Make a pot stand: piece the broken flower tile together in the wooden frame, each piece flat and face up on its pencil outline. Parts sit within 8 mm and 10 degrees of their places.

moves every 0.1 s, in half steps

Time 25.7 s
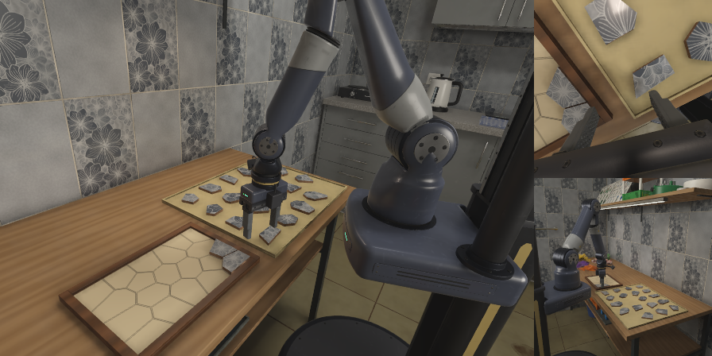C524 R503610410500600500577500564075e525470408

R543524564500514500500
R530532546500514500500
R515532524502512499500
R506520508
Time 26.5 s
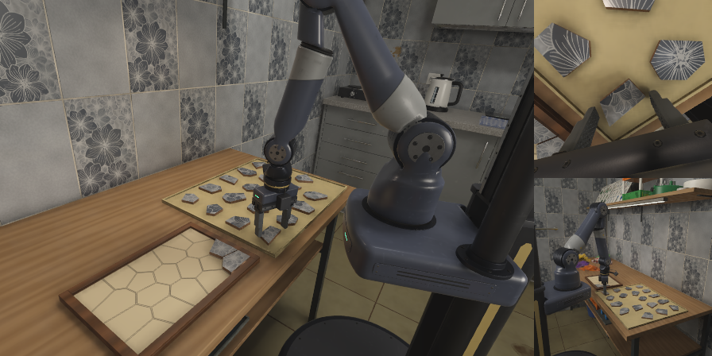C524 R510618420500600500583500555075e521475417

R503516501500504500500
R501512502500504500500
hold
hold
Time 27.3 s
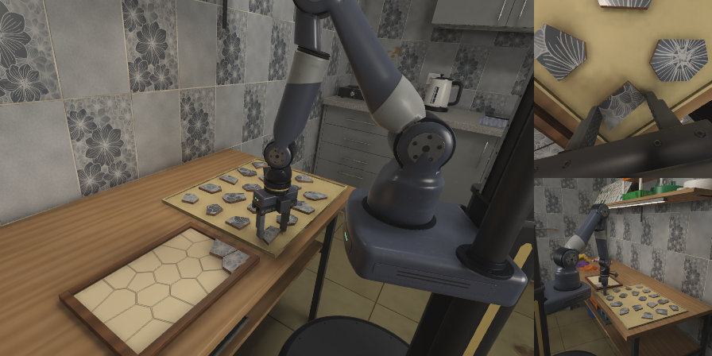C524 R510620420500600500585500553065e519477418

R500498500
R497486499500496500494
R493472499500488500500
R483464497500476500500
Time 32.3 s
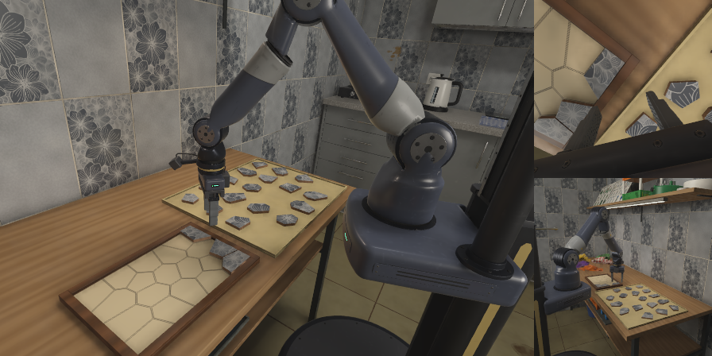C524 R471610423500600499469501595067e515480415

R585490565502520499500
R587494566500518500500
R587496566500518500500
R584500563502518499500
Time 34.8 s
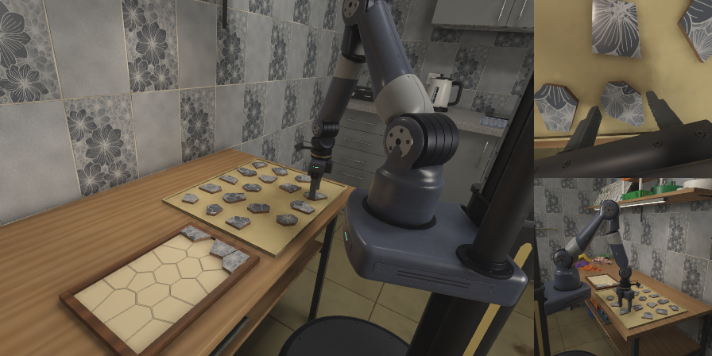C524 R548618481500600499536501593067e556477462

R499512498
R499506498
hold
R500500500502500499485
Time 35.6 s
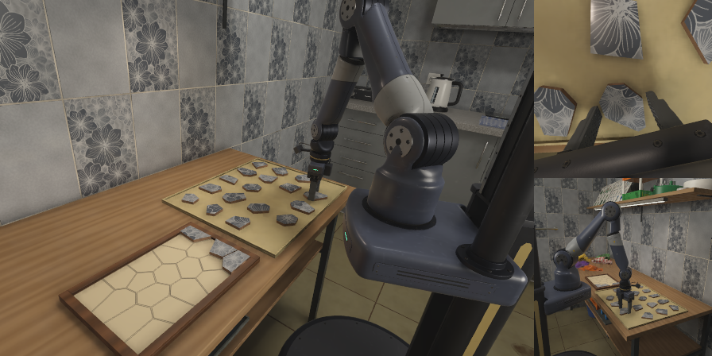C524 R548620481500600500536500593067e555479463

hold
hold
hold
R499498498500500500494
R498486496500496500500
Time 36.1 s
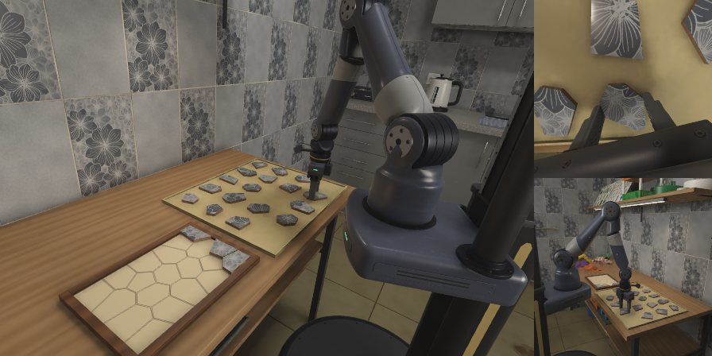C524 R548620481500600499535500594057e555479463

R493472490500490500500
R478462475500484500500
R459460459500480500500
R442466441500478500500
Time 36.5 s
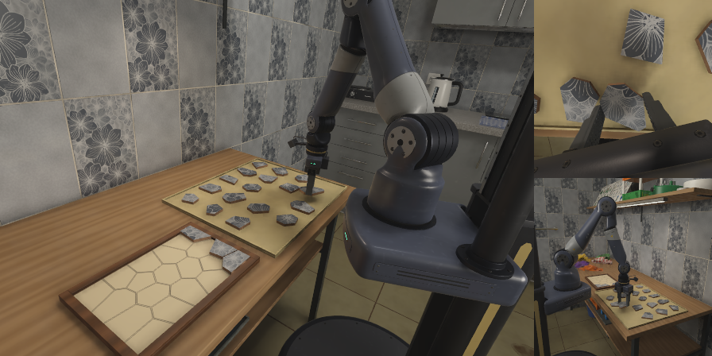C524 R541612474500600500523500597057e553473455

R429476427498478501500
R422484421498476501500
R422492421498478501500
R422496421500478500500
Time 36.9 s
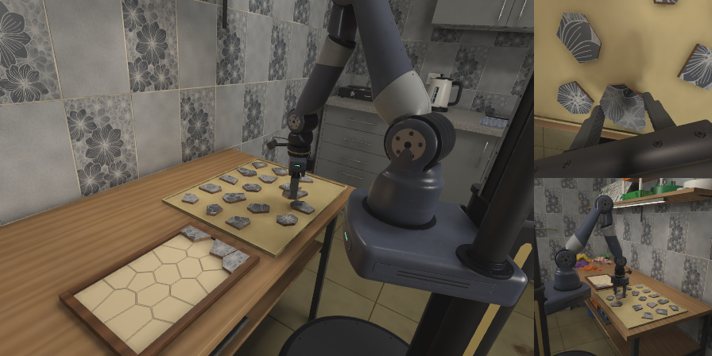C524 R527609460501600500508500600057e543469442

R422498421501478502500
R420498422499478503500
R420500422498478501500
R423500423498478501500
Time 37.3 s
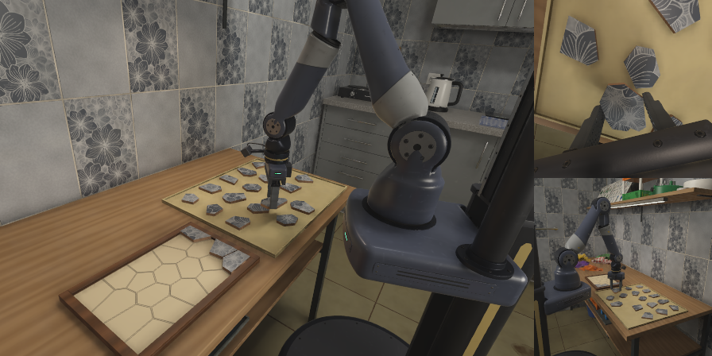C524 R507609441501600500489500599057e532470429

R422500421498478501500
R422500421498478501500
R419500420498478501500
R419500420498478501500
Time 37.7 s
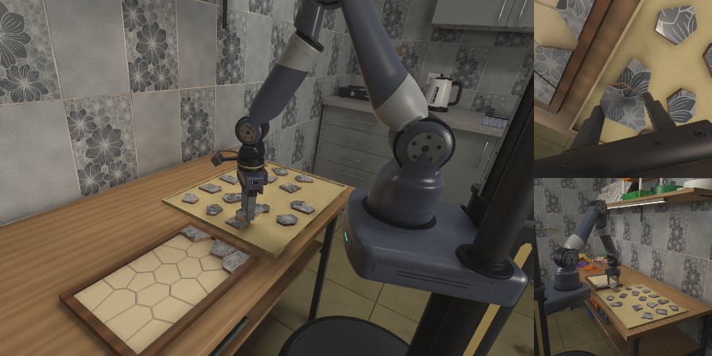C524 R493609426501600500475500597057e524472417

R422500421500478500500
R422502421501478502500
R424506425499478503500
R429510431498478501500
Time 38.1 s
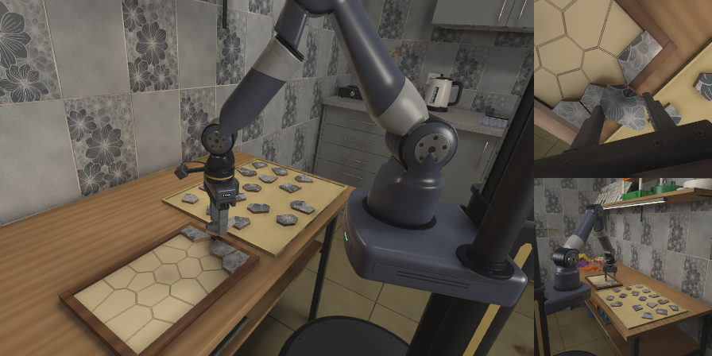C524 R475610409501600500459500591057e517477406

R440514442498478501500
R458520457498478501500
R475522474500480500500
R488514488500488500500
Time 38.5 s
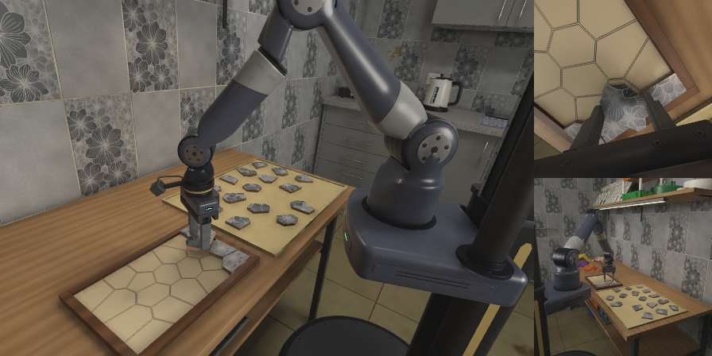C524 R465615399501600500444501583057e511484400

hold
hold
hold
hold
R503504501
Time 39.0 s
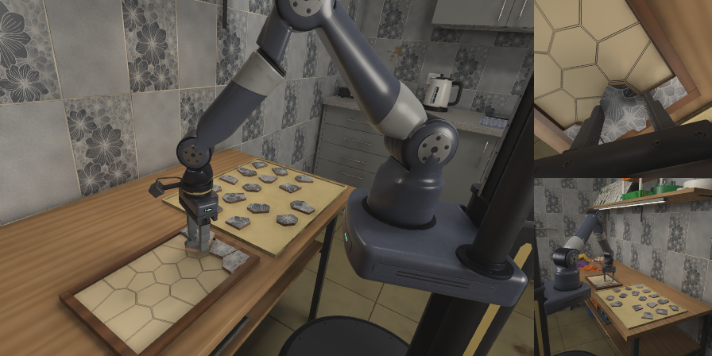C524 R465615399501600500444501583057e510484400

R504510500
R503512501
R503512501
R503508503
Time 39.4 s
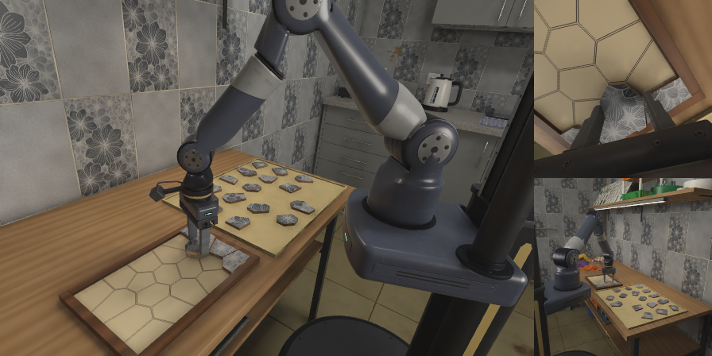C524 R465617399501600500444501583057e509486400

R506504504
R506500504
hold
hold
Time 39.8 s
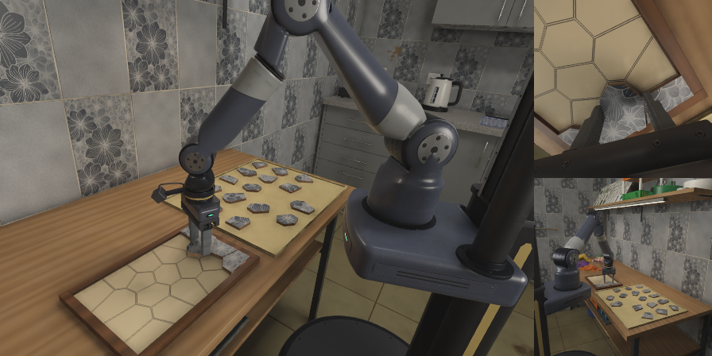C524 R466618399501600500444501583057e509486400

R501500502500498500510
R501500502500498500507
R503498501
hold
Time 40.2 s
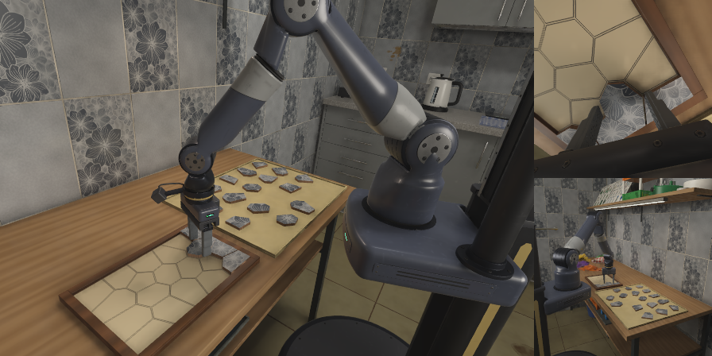C524 R466618399501600500443501582064e508486400

R503496501501502502500
R500486504501506502500
R497472512500510500500
R490464535500520500500
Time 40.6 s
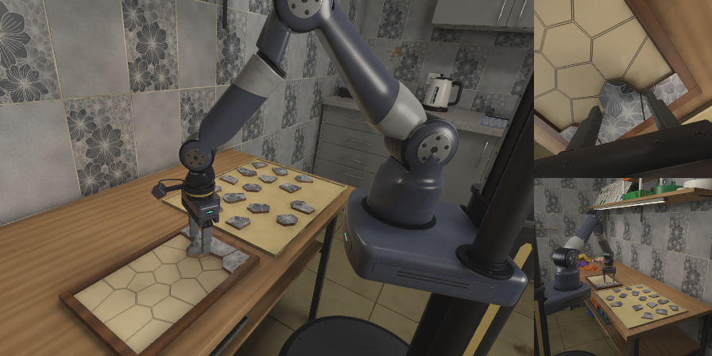C524 R465615400501600500446500584064e510485401

R483464559500530500497
R477472579500534500500
R473478594500534500500
R470486602500534500500
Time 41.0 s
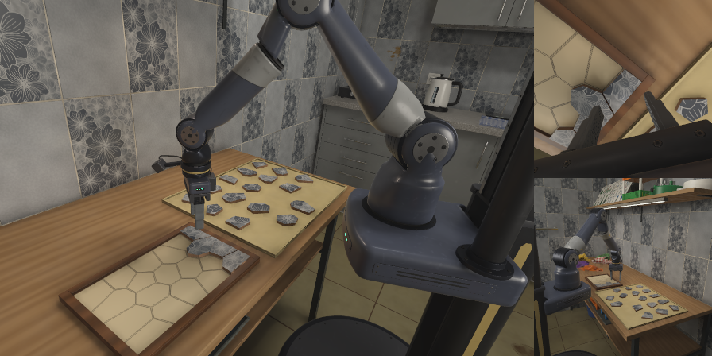C524 R461610414501600500465500594061e511483410

R470492602500532500500
R469498605500534500500
R470500602501534502500
R470506602501534502500
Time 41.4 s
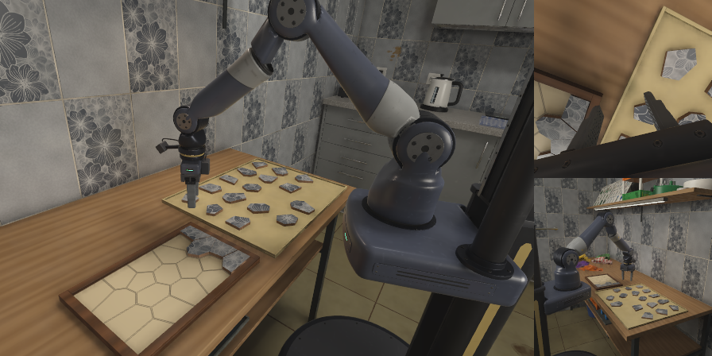C524 R453609439501600499493501600061e509489423

R470512597500532500500
R473520589500532500500
R477528579503534501500
R486534551503534501500
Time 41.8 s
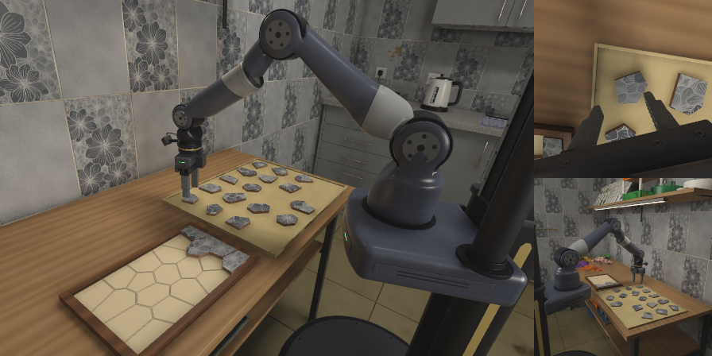C524 R447613458501600499518501598061e506499433

R494534525501530502500
R498520510501518502500
hold
hold
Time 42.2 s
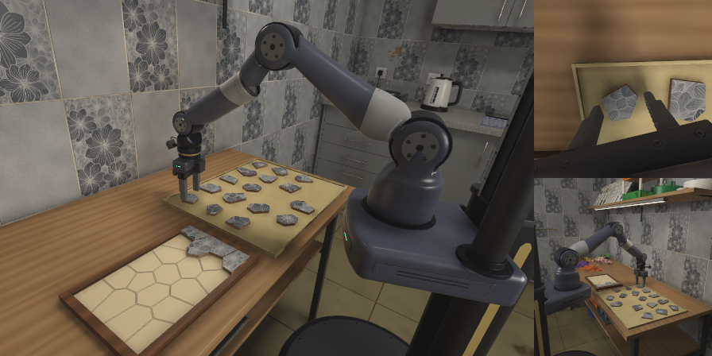C524 R446618462500600500532500595061e505504436

hold
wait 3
R501498497
hold
hold
